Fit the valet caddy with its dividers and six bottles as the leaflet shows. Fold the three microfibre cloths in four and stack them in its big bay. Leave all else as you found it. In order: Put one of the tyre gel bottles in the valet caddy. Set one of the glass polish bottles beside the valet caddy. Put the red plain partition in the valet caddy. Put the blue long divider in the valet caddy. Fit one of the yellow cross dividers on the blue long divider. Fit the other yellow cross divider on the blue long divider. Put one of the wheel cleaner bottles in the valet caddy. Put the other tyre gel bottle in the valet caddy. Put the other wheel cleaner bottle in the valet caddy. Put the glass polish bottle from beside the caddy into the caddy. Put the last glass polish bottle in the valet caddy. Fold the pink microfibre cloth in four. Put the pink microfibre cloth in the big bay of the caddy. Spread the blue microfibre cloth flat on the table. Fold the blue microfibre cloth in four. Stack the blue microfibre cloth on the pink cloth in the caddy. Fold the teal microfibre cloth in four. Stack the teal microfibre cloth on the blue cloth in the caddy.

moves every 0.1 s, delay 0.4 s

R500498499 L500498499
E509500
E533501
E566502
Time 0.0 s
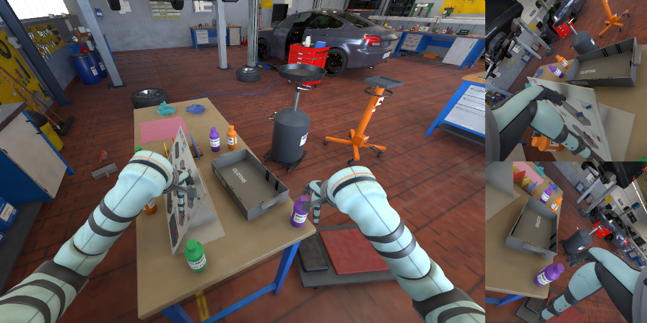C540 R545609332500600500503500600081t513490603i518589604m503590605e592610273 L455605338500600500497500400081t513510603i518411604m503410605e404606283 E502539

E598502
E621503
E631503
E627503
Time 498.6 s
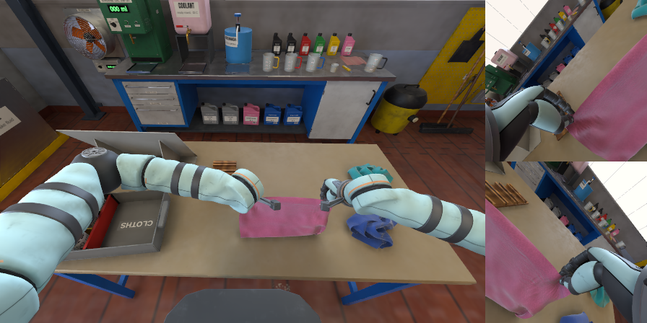C546 R559623328500600499505501600000t510540601i518544604m505548605e622577266 L500623331501600500495500400000t511461602i518454604m502454604e424569311 E500545

R486474508500499500500 L486474506500499500500
R484476509 L484475507
R482478510500499500500 L481478509
R479481511 L479481511500499500500
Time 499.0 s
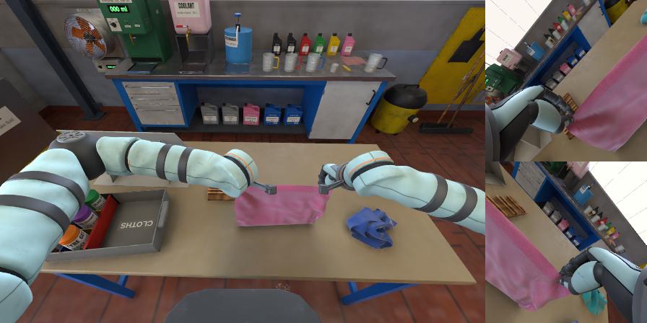C546 R554609332500600499503501600000t510540601i518544604m505548605e619571275 L495609333500600500498500400000t511461602i518454604m502454604e418558312 E500545

R477484512 L477485512
R477487512 L477488512
R479490511 L479490510
R483492509 L483491508
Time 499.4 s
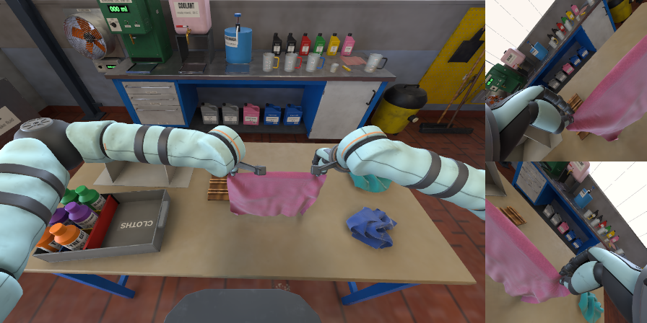C546 R548601336500600499502501600000t510540601i518544604m505548605e615568282 L489600337501600500498500400000t511461602i518454604m502454604e413553311 E500545

R488493506 L487493506
R493495503 L492495503
hold
hold
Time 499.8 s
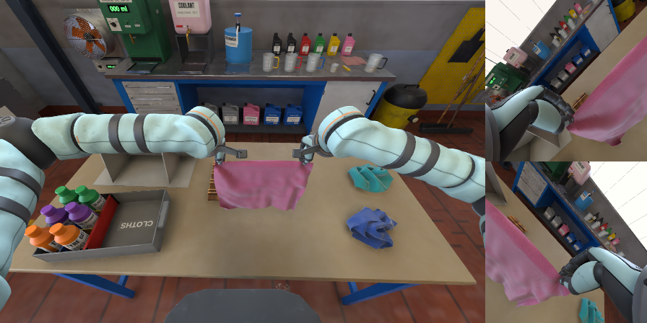C546 R538595343500600499501501600000t510540601i518544604m505548605e605566294 L479595342501600500499500400000t511461602i518454604m502454604e403550306 E500545

L500499499
hold
hold
hold
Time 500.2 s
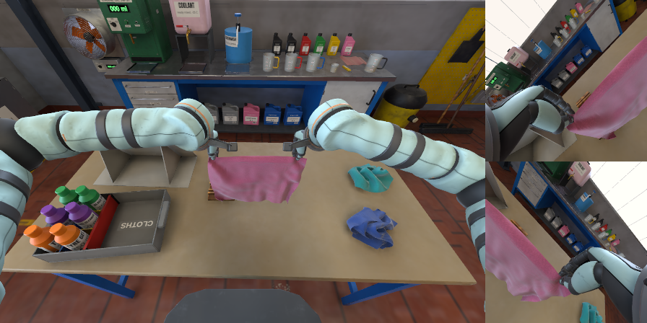C546 R535594344500600499501501600000t510540601i518544604m505548605e603565296 L476593344501600500499500400000t511461602i518454604m502454604e402550305 E500545

hold
hold
hold
hold
